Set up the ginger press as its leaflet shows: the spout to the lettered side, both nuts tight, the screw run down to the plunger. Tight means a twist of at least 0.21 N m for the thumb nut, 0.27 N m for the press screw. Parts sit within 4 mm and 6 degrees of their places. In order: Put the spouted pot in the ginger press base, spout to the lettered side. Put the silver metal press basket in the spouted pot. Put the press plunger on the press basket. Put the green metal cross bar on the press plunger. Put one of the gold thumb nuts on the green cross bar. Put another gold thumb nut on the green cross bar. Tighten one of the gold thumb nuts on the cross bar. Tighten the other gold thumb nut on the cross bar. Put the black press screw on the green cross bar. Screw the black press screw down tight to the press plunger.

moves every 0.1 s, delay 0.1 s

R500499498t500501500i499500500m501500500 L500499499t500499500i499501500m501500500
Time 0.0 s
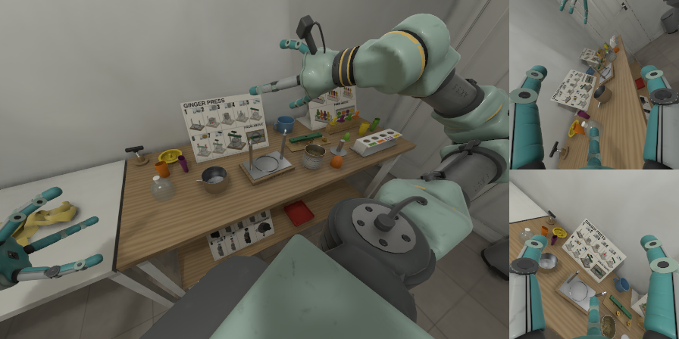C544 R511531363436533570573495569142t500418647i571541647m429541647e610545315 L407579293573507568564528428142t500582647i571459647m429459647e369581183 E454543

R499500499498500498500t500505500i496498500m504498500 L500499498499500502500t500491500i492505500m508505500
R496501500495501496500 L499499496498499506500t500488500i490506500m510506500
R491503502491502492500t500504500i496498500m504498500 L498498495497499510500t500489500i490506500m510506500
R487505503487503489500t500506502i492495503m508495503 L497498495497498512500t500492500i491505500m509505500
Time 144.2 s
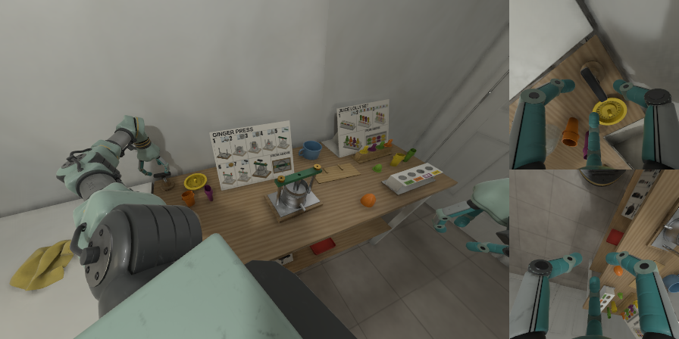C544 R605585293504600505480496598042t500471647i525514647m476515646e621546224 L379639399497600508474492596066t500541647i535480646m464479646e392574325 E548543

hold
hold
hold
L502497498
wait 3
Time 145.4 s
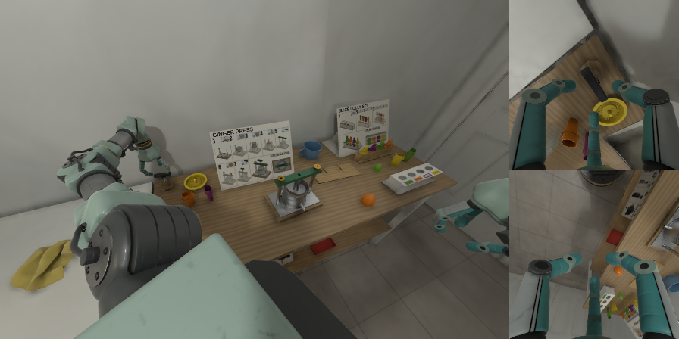C544 R605585293504600505480496598042t500471647i525514647m476515646e621546224 L380641399498600508474491596059t500537647i533481646m467481647e392576324 E548543

L501520498t500497499e508513504
L500516498t500490498i488507497m512507497
L500509498t500498500i498501500m502501500
Lt500492498i491505497m510505497
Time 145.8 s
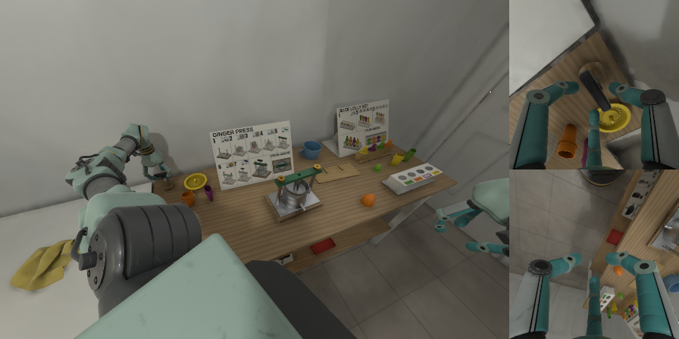C544 R605585293504600505480496598042t500471647i525514647m476515646e621546224 L380648399498600509473491596044t500530646i526485645m474485645e394580325 E548543

Lt500504501i504498501m496498501
hold
Li505497502
Lt500497501i498501501m502501501
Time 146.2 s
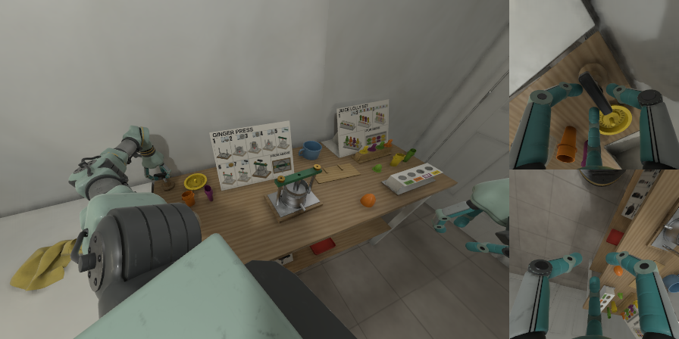C544 R605585293504600505480496598042t500471647i525514647m476515646e621546224 L380649399498600509473491596046t500532646i527485646m473485646e394580325 E548543

Lt500489501i491505501m509505501
Lt500488500i490506500
Lt500487500i490506500m511506500
Lt500494500i491505500
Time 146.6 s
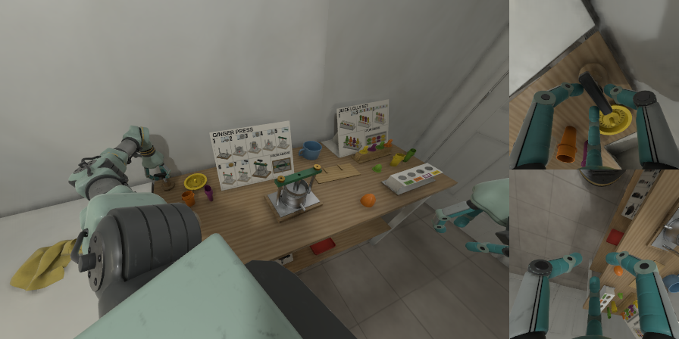C544 R605585293504600505480496598042t500471647i525514647m476515646e621546224 L380649399498600509473491596030t500522647i520488647m480488647e394580325 E548543

Lt500500499i495503500m501501500
Li494504499
Lt500493497i496503497m505504497
Lt500488497i493505496m510506496
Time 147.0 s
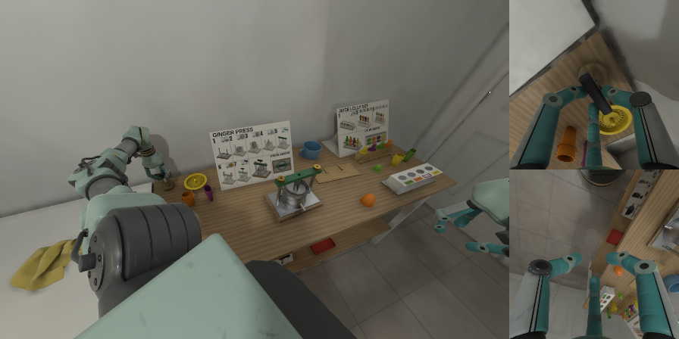C544 R605585293504600505480496598042t500471647i525514647m476515646e621546224 L380649399498600509473491596024t500522647i515490647m482490647e394580325 E548543

Lt500485495i491506494m513508494
Lt500488495i491508494
hold
L501496498
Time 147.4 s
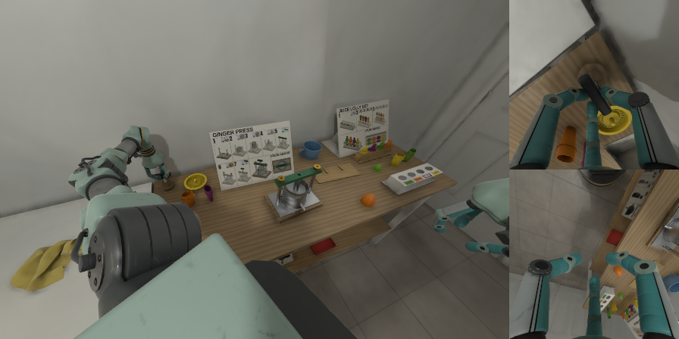C544 R605585293504600505480496598042t500471647i525514647m476515646e621546224 L380649399498600509473491596017t500519647i511490645m489490645e394580325 E548543

L501489498m506508496
L501479498i495507497
L505465497
L513454495e490483496
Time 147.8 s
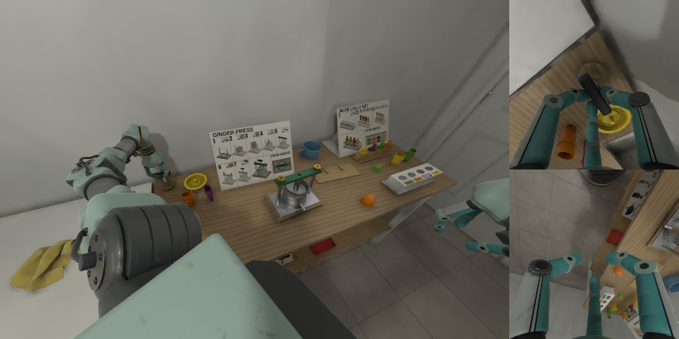C544 R605585293504600505480496598042t500471647i525514647m476515646e621546224 L380646399498600509473491596016t500519647i510490645m490490645e392577324 E548543

L531455493500499500500e489482493
L548463491
L560473489499498500500
L565479488
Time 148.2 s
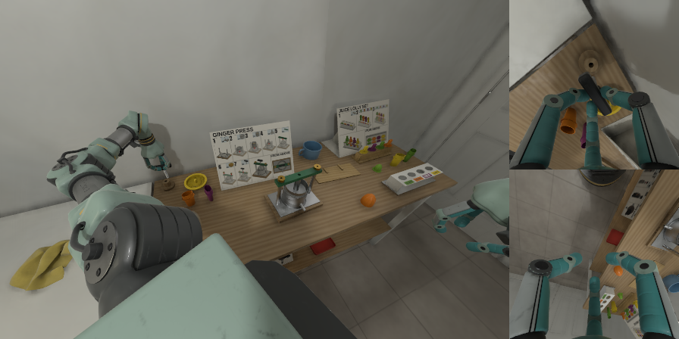C544 R605585293504600505480496598042t500471647i525514647m476515646e621546224 L389633398498600509473491596016t500519647i510490645m490490645e389573321 E548543

L566481488500498500500
L567482488
L567482488500498499500
L567482487t500488495i496508496m504509496
